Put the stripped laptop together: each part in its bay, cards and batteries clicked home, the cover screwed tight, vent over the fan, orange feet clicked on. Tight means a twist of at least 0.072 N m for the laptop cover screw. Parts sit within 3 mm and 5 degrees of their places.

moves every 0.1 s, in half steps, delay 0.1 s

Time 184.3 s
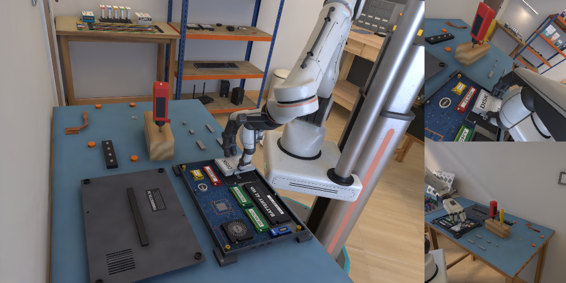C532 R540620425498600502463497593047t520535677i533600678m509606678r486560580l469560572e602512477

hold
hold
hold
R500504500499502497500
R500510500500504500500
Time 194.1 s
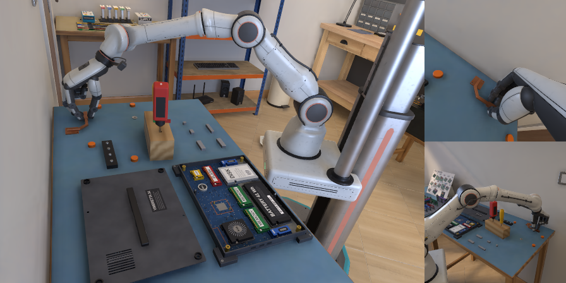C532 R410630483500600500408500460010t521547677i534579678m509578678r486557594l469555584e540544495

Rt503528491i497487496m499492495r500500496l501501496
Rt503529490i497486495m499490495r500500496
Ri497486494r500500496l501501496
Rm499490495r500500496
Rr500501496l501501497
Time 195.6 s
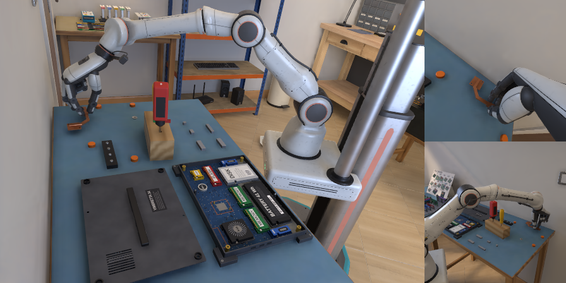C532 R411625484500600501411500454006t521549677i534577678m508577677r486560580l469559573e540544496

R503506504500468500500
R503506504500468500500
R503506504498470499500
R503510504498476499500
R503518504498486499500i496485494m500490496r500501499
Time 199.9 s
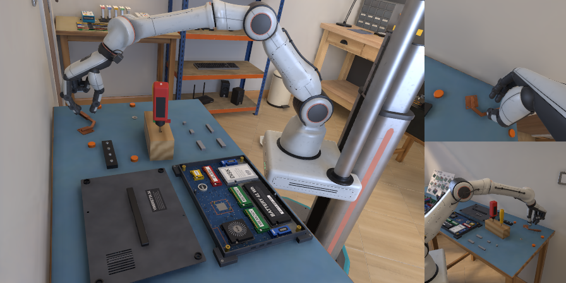C532 R414620477500600499401500484026t521543677i534590678m509591678r486557594l469555585e547535490

R506494488503538499500
R506494488503538499500
R507494486502538501500
R507494486502538501500
R507494486503538499500
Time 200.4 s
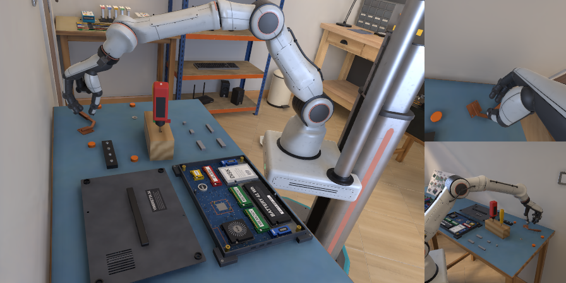C532 R415619473500600499402500520026t521543677i534590678m509591678r486557594l469555585e550533484

R505494487501538498500
R507496486501540498500
R508498484503540499500
R509500482503538499500
R508508484501532498500
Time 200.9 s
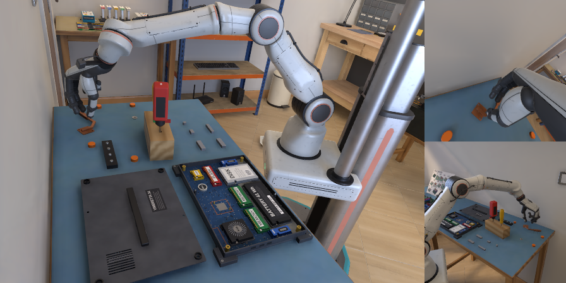C532 R417618469499600499416500554026t521543677i534590678m509591678r486557594l469555585e548536478

R507522486501526498500
R505522494501516498500
R504512497
R504500502501502498500
R504498502
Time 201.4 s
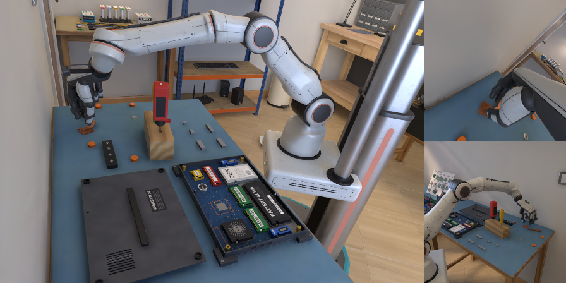C532 R418622466499600500428500569026t521543677i534590678m509591678r486557594l469555585e544541474

hold
hold
hold
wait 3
R504512500500496500500
R504528497500492500500
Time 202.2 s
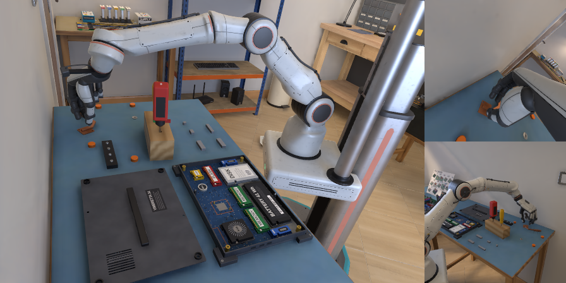C532 R418622466500600500428500570026t521543677i534590678m509591678r486557594l469555585e544542473

R503532499
R502524501499496502500
R504518502
R504512502
R502506501
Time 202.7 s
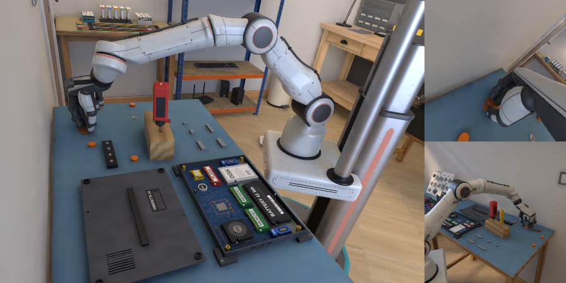C532 R418630465500600500425500566026t521543677i534590678m509591678r486557594l469555585e544542474

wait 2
Rt500503500i500496500m500496500
Rt500505500i500494500m500494500
Ri500493500
Rt500506499i500493499m500493499
Rt500501500i500493500m500493499
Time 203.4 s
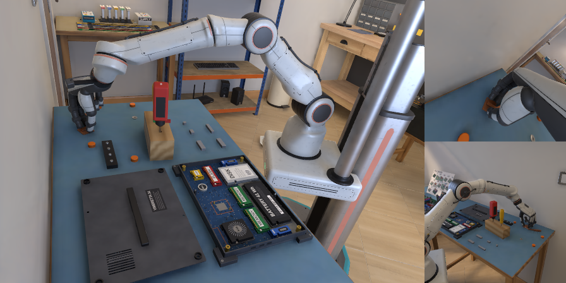C532 R418630466500600500425500566020t521545677i534585679m509588679r486557594l469555585e544542474

Ri500494500m500493499
Rt501505498i499498499m499496498r500500499
Rt502514496i499497497m499494496r500500496l501501497
Rt502522493i498494496m499491495l501501496
Rt503523493i498492496r500500496
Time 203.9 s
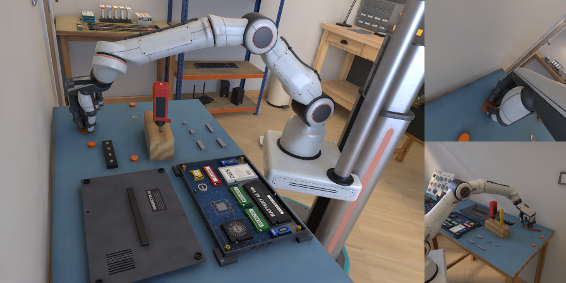C532 R418630465499600500425500566018t520544677i533580678m509585678r486557593l470555584e544542474

Ri498491497r500500496l501501496
Rr500500496
Rr500500496l501501497
Rr500501496l500501497
hold
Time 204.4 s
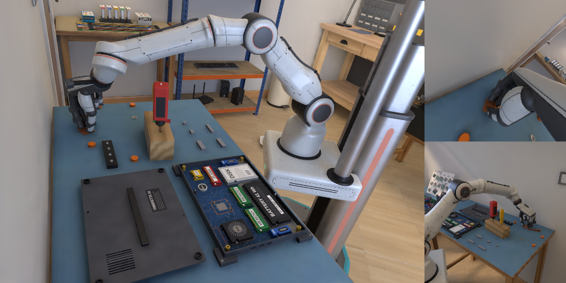C532 R418630465499600500425500566017t520544677i533581678m509586678r486557586l470557578e544542474

R504504502r499501496l500501497
R504500502
R504494502r499501497l500501497
R504480502
R504466500r500502498l500501498
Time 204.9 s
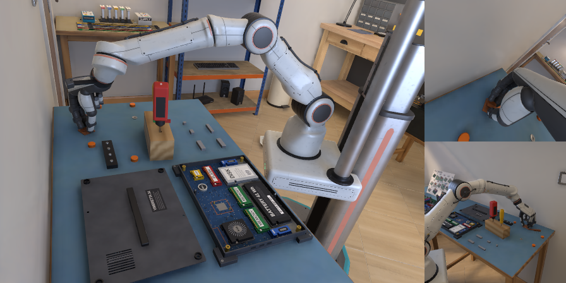C532 R418630465500600500425500566017t519545677i533580677m509586678r486558582l469559574e544542474

R514456487500494500500
R529456470500486500500
R547456452500474500500m499489495r500502499
R562456437500462500500
R571460428500454500500
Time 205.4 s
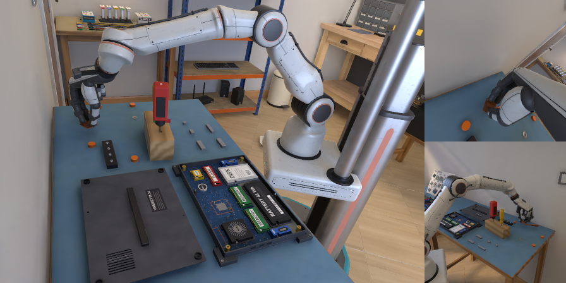C532 R424620459500600500419500558017t519545677i533581678m509586679r486560580l469560572e551534474

R573464427500450500500
R573470427498446499500
R572474429498444499500
R568480434499444497500
R567484435499444497500
